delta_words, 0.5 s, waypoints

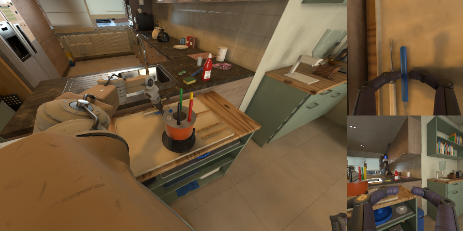R 419 366 56, 5 -24 97, 100 6 -4, 23, tips 0 -20 130, 0 19 130. L -81 580 672, 20 93 30, 40 20 -89, 13, tips 0 15 130, 0 -15 130. Base. Head 50 42. Camera 591, 0 67 74, 100 0 0

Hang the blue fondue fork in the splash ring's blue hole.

R right 0 tipaway 0t500500500i500500500 L right 1 down 4 near 3 tipright 1 open 1t500501501i500500500 B500500500 E499500
